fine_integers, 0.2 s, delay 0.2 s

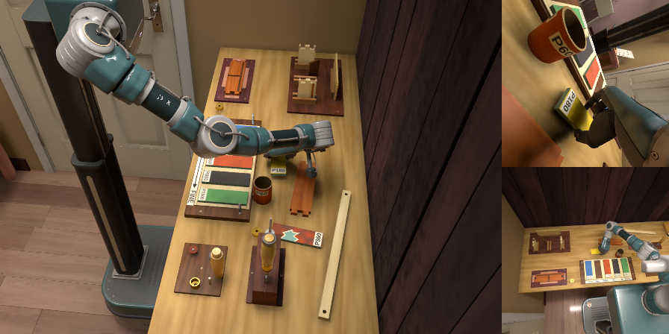R 489 25 26, -3 49 -87, -100 -3 1, 26, tips 15 18 124, 16 75 125, 6 44 67, -9 40 59, -21 40 53. Base. Camera 483 -1003 1094, -5 67 -74, 100 8 0
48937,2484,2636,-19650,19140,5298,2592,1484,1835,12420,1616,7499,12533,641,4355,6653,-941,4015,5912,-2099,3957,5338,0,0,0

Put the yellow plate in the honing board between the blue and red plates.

48924,2473,5242,-19644,19125,5316,1130,1686,4023,11939,1716,5391,12033,641,4456,6357,-1042,4199,5657,-2096,4077,5210,1,3,0
